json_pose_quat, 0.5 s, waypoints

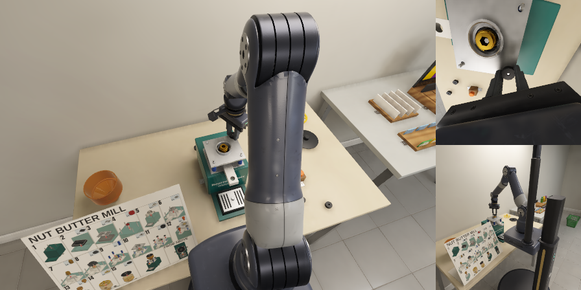R 503 -82 220, 0 0 -100, 89 46 0, 26. Base. Head -17 53. Camera 13 131 850, 58 -18 -80, -30 -96 0
{"arm": {"position": [0.503, -0.082, 0.220], "rotation": [0.001, 0.521, 0.854, -0.002], "gripper": 0.026}, "base": [0.000, 0.000, 0.000], "head": [-0.301, 0.919]}

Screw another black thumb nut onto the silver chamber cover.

{"arm": {"position": [0.503, -0.081, 0.220], "rotation": [0.001, 0.528, 0.849, -0.002], "gripper": 0.041}}
